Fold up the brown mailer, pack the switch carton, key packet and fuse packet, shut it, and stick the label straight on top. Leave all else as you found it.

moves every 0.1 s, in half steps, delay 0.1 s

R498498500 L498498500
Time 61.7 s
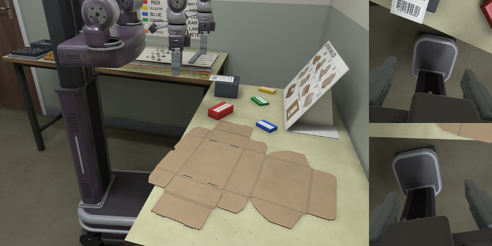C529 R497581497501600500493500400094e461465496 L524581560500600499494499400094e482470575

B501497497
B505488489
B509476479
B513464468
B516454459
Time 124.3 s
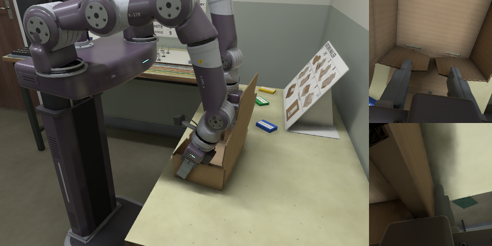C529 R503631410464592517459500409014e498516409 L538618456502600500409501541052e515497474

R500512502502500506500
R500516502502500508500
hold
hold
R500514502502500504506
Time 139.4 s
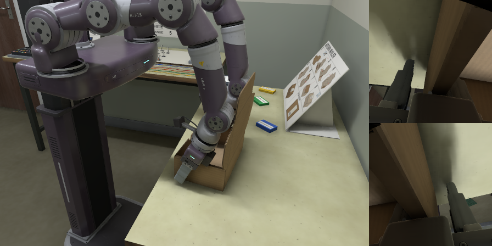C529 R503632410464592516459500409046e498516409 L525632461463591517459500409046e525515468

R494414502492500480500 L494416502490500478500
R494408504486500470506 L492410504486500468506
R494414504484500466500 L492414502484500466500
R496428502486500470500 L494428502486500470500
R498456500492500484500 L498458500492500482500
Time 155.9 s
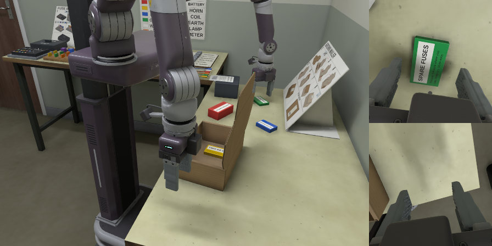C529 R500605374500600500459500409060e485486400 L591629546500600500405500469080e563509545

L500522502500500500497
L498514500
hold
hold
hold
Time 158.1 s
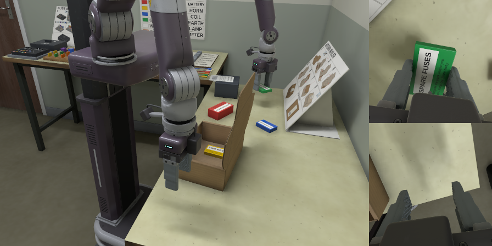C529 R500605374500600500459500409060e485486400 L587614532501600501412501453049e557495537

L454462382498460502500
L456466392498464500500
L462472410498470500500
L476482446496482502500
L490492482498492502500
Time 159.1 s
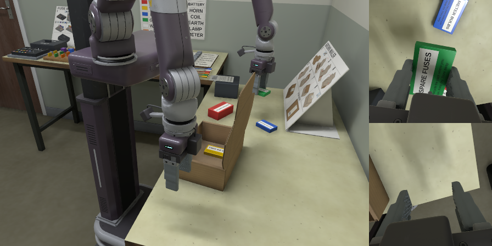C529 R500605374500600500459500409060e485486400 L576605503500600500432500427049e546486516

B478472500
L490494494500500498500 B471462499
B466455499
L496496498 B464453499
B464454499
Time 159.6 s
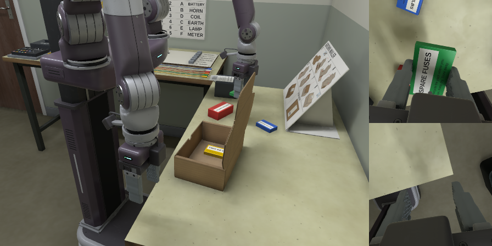C529 R479605363500600500459500409060e467485390 L555605491500600500432500427049e528486506

B467457499
B473464499
B481474499
B489486499
hold
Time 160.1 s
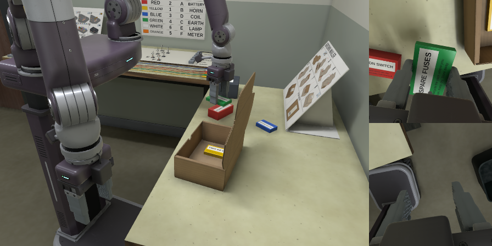C529 R458606351500600500459500409060e444486378 L534605480501600500432501427049e506486494

hold
hold
hold
hold
hold
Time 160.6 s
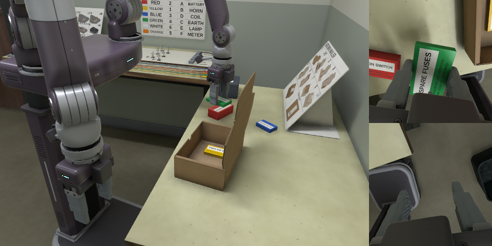C529 R458605351500600500459500409060e442486377 L534605480500600500432500427049e504486493

hold
hold
L498504472500492500500
L494508440500484500500
L492510416500480500500
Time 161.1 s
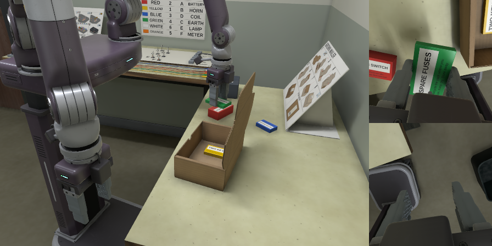C529 R458605351500600500459500409060e442486377 L534606475500600501435500424049e504486491

L490510402498476500500
L490512398496474498500
L492514402496474498500
L492512412498478500500
L494508426498482500500
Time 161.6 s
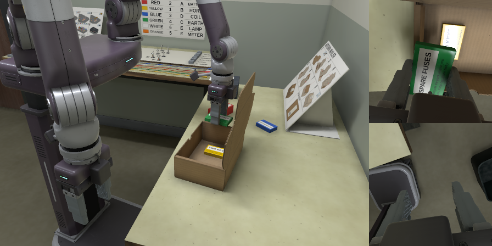C529 R458605351500600500459500409060e442486377 L531610449500600501453501412049e501494476

L496504458498488500500
L498500486
hold
hold
hold
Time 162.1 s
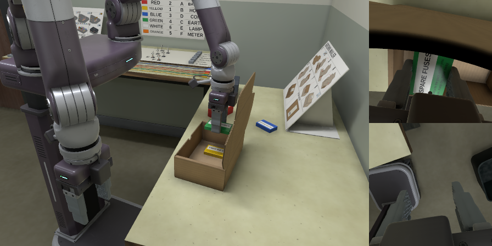C529 R458605351500600500459500409060e442485377 L531611441500600500459500409049e499498471

hold
L498526502
L498554504
L498568502
L498566502
L498558502
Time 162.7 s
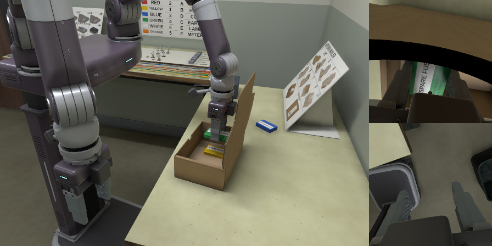C529 R458605351500600500459500409060e442486377 L530620441499600501459500409049e502505468

L496546504
L498530502
L498516502498500500519
L500508502
hold
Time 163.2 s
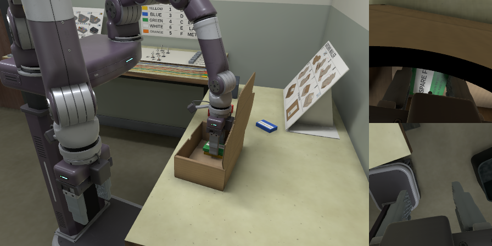C529 R458605351500600500459500409060e442485377 L530632441500600500459500409054e504514467

hold
hold
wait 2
L496462504
L494422506500498498500
L496398518500492498500
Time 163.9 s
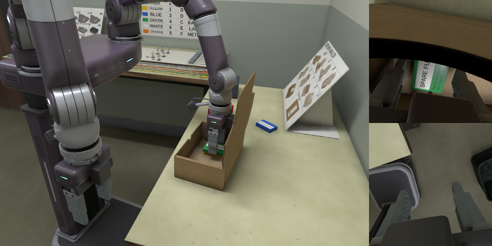C529 R458606351500600500459500409060e442486377 L530627442500600500459500409068e503512467

L498400538500484500504
L506430574500468502500
L514466604502452502503
L518490620502442502500
L518498622500440502503
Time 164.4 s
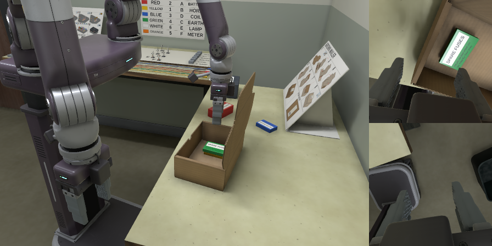C529 R457605351500600500459500409060e442486377 L532609459501600499487499401075e501493478

L518500624500440500500
L516502624502440500503
L516502624502440500500
L518502624502440500503
L518504624502440500500
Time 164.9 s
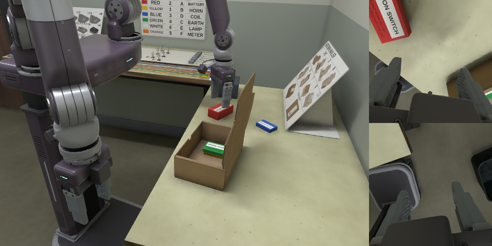C529 R457605351500600500459500409060e442486377 L537610488500600499536499407081e508489498

L518510616502444500500
L512534586502458500500
L506554550502476500500
L502540522502490500500
L498514508
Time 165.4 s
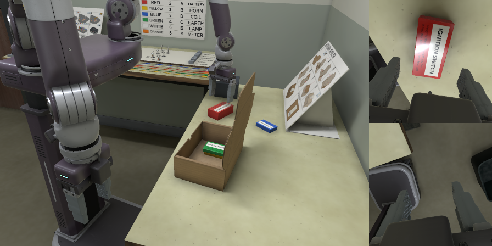C529 R458605351500600500459500409060e442486377 L541618513499600499571500430084e514495515

hold
hold
hold
hold
L502524502500498500500
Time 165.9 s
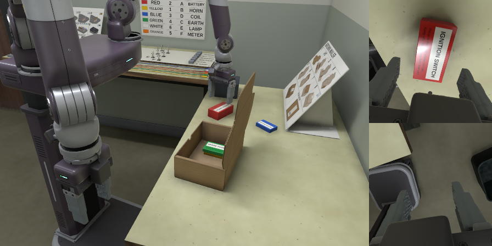C529 R458605351500600500459500409060e442486377 L541619513500600500572500430084e515496515

L504550502
L502556502
L502548500500498498495
L500532500
L498518500
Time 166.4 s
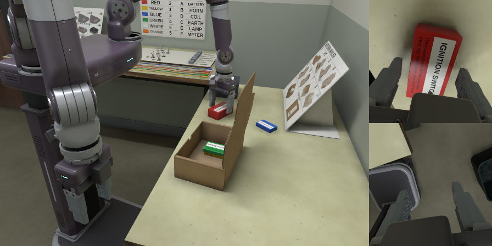C529 R458605351500600500459500409060e442486377 L542631513500600500573500432079e519506515

hold
L498500502
hold
L500498502500500500481
hold
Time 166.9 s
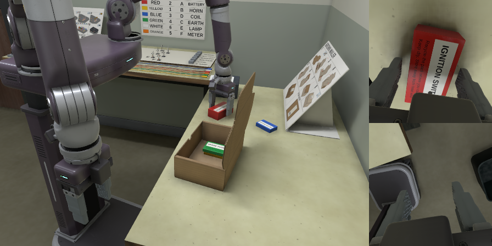C529 R458605351500600500459500409060e442486377 L542632513500600500573500432076e520508515

L498500500
hold
L498498502500500500481
L498498502
hold
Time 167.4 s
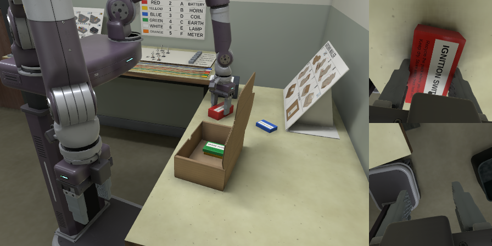C529 R458605351500600500459500409060e442486377 L542632514500600500573500432054e520508515

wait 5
L498498500
hold
hold
hold
L498466500
L498432496500502500500
L496412476500510500500
L492410448500520500500
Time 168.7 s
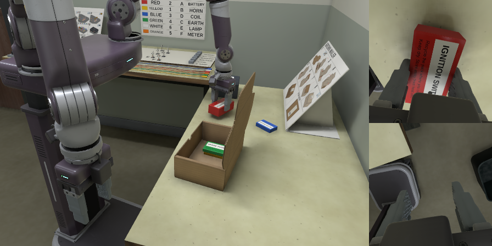C529 R458605351500600500459500409060e442486377 L542626513501600500573500431054e517502514

L490434416500532502500
L488460392500540502500
L488474380500546502500
L488478378498546500500
L482482378498546500500
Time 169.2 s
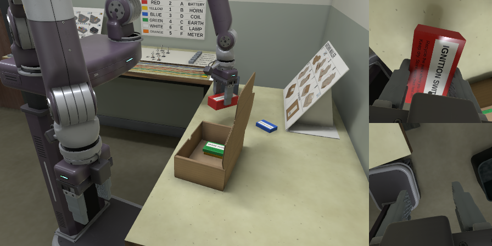C529 R458605351500600500459500409060e442486377 L539611490500600501549501413054e509491499

L476486380498546500500
L470492380498546500500
L464496382498546502500
L462498382498548500500
L462498382498546500500
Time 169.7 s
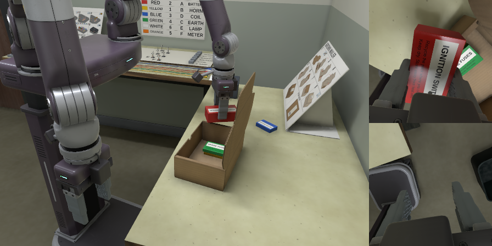C529 R458605351500600500459500409060e442486377 L533608457500600501509501400054e501492480

L462498382498546500500
L462498384498546500500
L466498396498542500500
L472498412498534500500
L482498448498520500500
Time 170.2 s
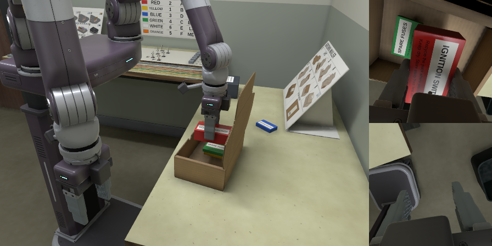C529 R458606351500600500459500409060e442485377 L523609427500600501467501405054e493500463

hold
L498496500
hold
hold
hold
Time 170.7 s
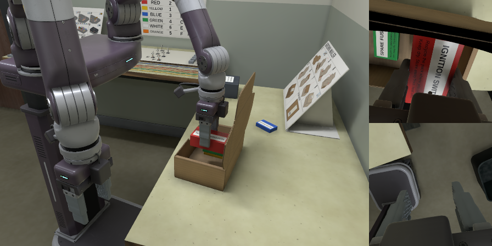C529 R458605351500600500459500409060e442485377 L520609420500600500459500409054e491502460

L500530502
L500562502
L500578502498500500500
L498578500
L498568502
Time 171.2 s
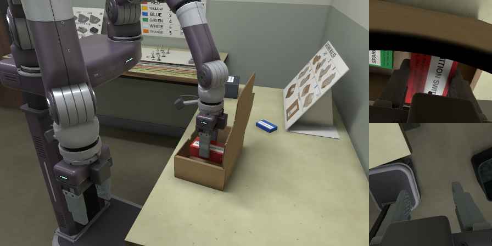C529 R458605351500600500459500409060e442485377 L521620420500600500459500409054e493511458

L498552502
L498534504
L498520502500500500519
L500512504
hold
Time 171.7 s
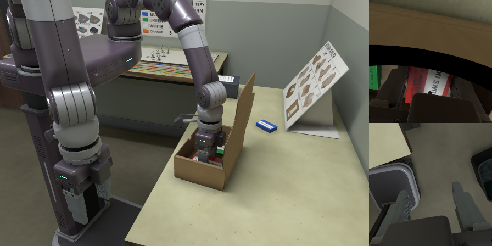C529 R457605351500600500459500409060e442485377 L520632420500600500459500409074e494521456

L500498502
hold
hold
hold
hold
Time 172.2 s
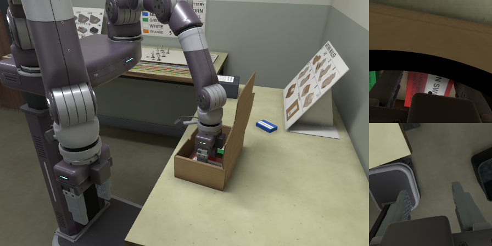C529 R458605351500600500459500409060e442485377 L520633420500600500459500409073e494522456

hold
hold
hold
L500498504
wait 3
R522492518492496494500 L496460504
R546488534482492488500 L494424504
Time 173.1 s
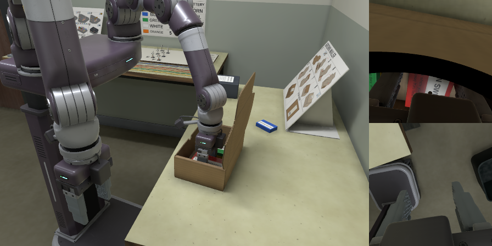C529 R458605351500600500459500409060e442485377 L521633420500600500459500409073e494522456

R550484540480490486500 L496414506498500498500
R548486536484490488500 L498424510
R546486532486492488500 L498430510498500498496
R548486532486492486500 L506444524490504492500
R552488538486490484500e510496520 L516456544482508486500e502430538
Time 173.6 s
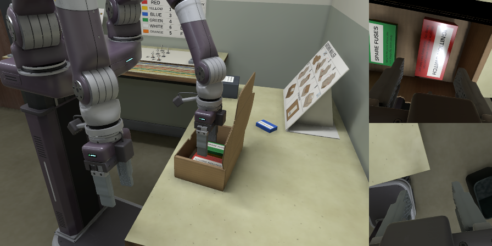C529 R470602359511598486466490407060e448481386 L520614421502600499459499409069e491505460

R554488546484490482500 L522462560478510480497
R564484550484490478500 L530466576474510470500
R568482552484488476497 L534472586472512464496
R562484548488486476500e514500524 L530476580476512464500e514468552
R554484540490488478500 L530478570482508464500
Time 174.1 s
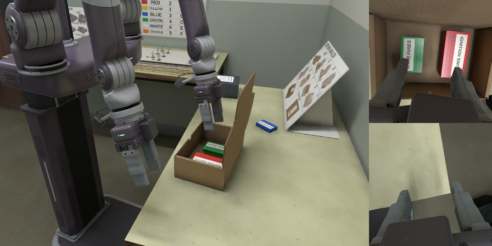C529 R486599370530592474472483406057e455480396 L527605438523594476450491414062e492488474

R552486536492488480500 L532478568486506462497
R560480536496476478500 L534476578490506456500
R566472534500460476494 L540472592492506448496
R556468522508448480500 L544468594496512448500
R544470512512442484500 L546466586502522456496
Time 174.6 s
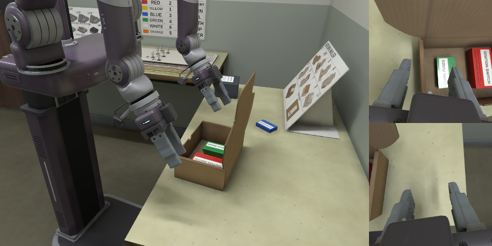C529 R503594380553582478488481402051e458480402 L537598459554575462441501419055e497486486

R536470504514438488500 L548468556506542482500
R532474502516438492496 L546470528510560506497
R528478500514444498500 L540474518514564516500
R522482498510448500500 L534478516514560518500
R522482496510448502500 L532480510512560516500
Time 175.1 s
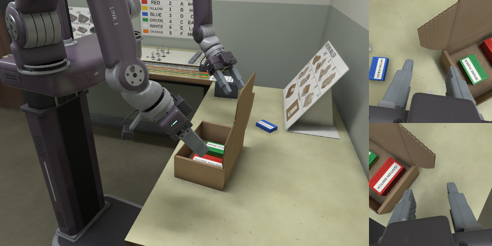C529 R513587382561577519539491408047e455481391 L549590471543571443414512450048e505483508

R524480494510446502500 L534478498508564514500
R526482492508442504500e506578494 L534478490504570512496e526516504
R528482492508440506500 L534480486502574512500
R526484498508438506497 L530488484500572514500
R530500504506454504500 L528502474500558512500
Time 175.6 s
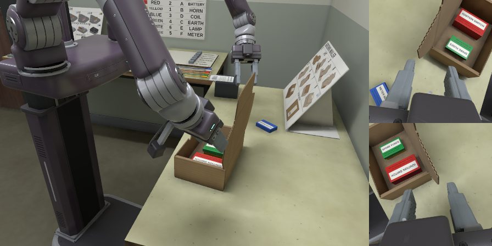C529 R521583380540576551579500438047e459495386 L557584469495576436400502510044e514488512

R530516510506472502500 L520514468500540506500
R518510508502486500500 L510508478498520502500
hold
hold
hold
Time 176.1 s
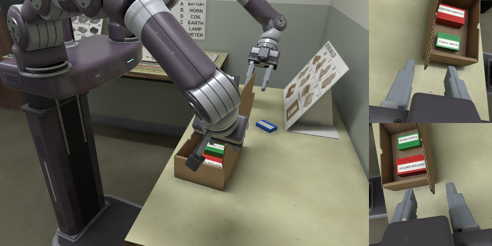C529 R526584381523576561592505460044e466508385 L562585464470575441409495541044e521503508

L500500500
hold
R498500500
hold
hold
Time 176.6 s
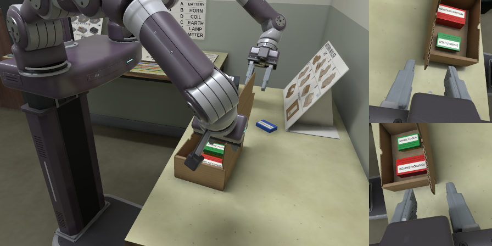C529 R526584381523576561591504460044e466508384 L562586464470575441409496541044e521504508

hold
hold
L498498498
hold
hold
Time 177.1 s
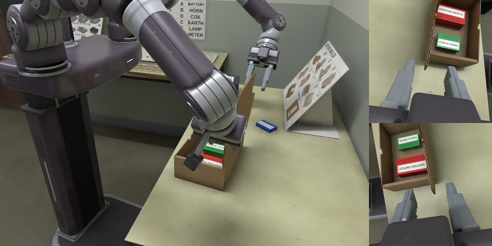C529 R526584381524576561591504460044e466508384 L562585464470575441409496541044e521503507

hold
R504516512500502500492 L494514484500500500492
R508534524500502500486 L490532468500500500486
R510538528 L488536466
R510530526500500498496 L486530472500500498496
R504520520 L488520484
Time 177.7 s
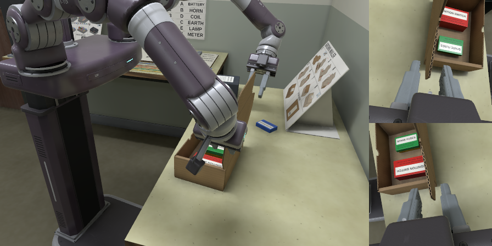C529 R528590385524576561591504459030e468510386 L560591458470575441409496541030e522507504

R500510512 L492510492
R500502506 L496502498
hold
hold
R498498500500500500474 L498498500500500500474
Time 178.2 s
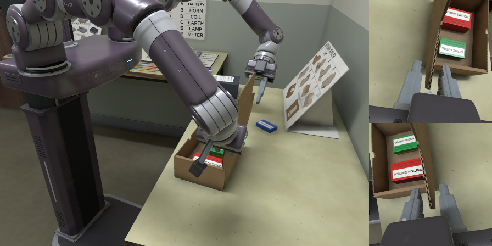C529 R529593388524575561591504459026e469512387 L559594456471575441409496541026e522508502

hold
hold
hold
R496502504
hold
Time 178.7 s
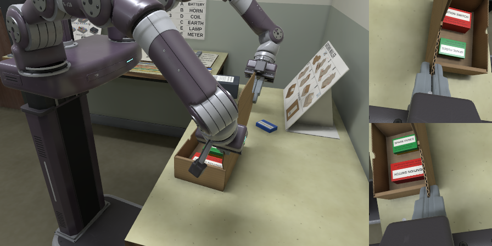C529 R529593387525575561591504459002e469512387 L559594456471575441409496541005e522508502

L498498502
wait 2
R490500508498518496500 L488498504498484496500
R482500514496536494500 L478498506496464492500
R476500518496552496500 L470498504496450494500
R478500520498560500500 L470496500498440498500
R480500524500566500500 L468496494498434498500
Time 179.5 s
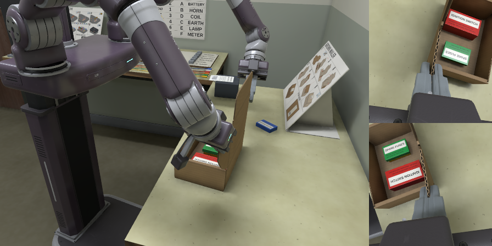C529 R527593389538575554582500443002e463502389 L556594457485575436403500524005e518498504

R480500528498568500500 L466498492498432498500
R480502532498566500500 L464500490496432498500
R482502534500566498500 L464500488496432496500
R484506534500564496500 L466502486496434496500
R486506534498560494500 L468504486494436494500
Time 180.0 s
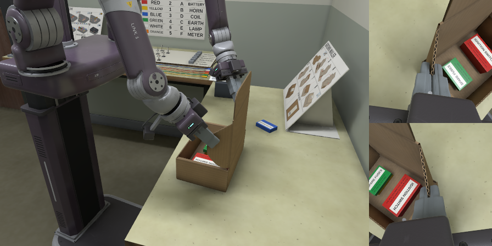C529 R522593394565573520532498405002e455491404 L549594457527574438408502462005e509486499

R486508532498556490500 L472506486492440492500
R486508532498552488500 L476506488490444490500
R488510528498546484500 L478506490488452486500
R488512524498540482500 L478508492488458484500
R486514520496532480500 L478510494486464480500
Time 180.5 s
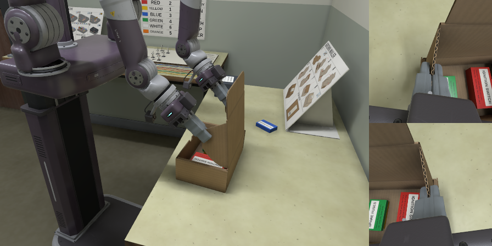C529 R520594402572566480476498403002e449495423 L542596454561567458443501418005e500489480

R482516518494524476500 L478512496484474476500
R478520514488512470500 L476518502482486470500
R478524512484502466500 L474526508482496466500
R478526510482500464500 L474530510482500464500
R478528510482500464500 L476532508482502464500
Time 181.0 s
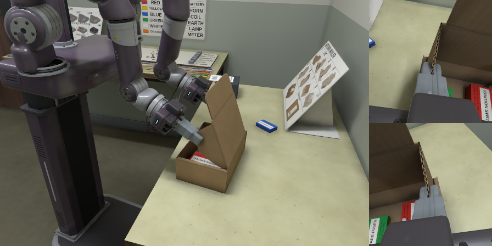C529 R515600407582541460455503411002e453509431 L536601453585542467464499407002e495509462

R480528510482500468500 L480530508482502466500
R484526508484498472500 L484528506486502470500
R488520504486496478500e556574504 L486522506490504476500e486580510
R492514502488496484518 L488518508494506480500
R494508502492496492500
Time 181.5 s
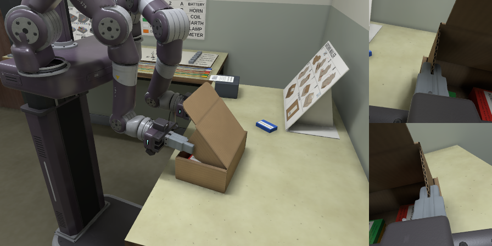C529 R511607408590510457457503410002e460533434 L532608455592510462462498407002e492538458

L494502502498502498500
R496498502 L496500500
hold
hold
L498500502
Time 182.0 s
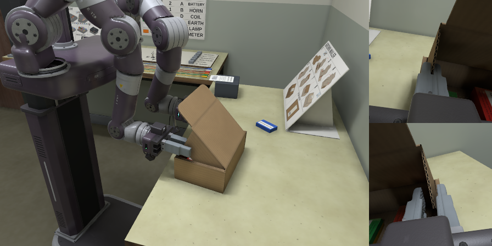C529 R510608409591505458458501409020e462538434 L531609456592505461461499408002e492542460

hold
hold
R472492512512500532506
R442484522524498562512
R436478500520488558500
R450476464512476538510
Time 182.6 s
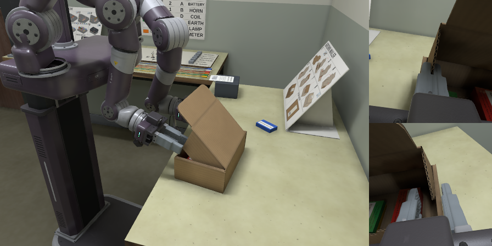C529 R503606411586534462460500408032e460523435 L531609456592505460460499408002e492542460

R468464452504462528500
R476444462498448528510 L500500498500500500500
R486430488490438528500
R496422510484434528510
R504418522480432526500
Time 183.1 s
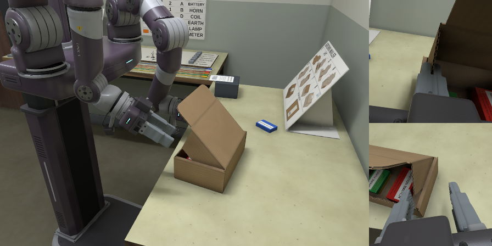C529 R496593403582557497503490401062e446494408 L531609456592505460460499408002e492542460

R504420524480432526509
R510426526480432524500
R522432532480432522503
R546454542482440516500
R568480552486452508503e554492512
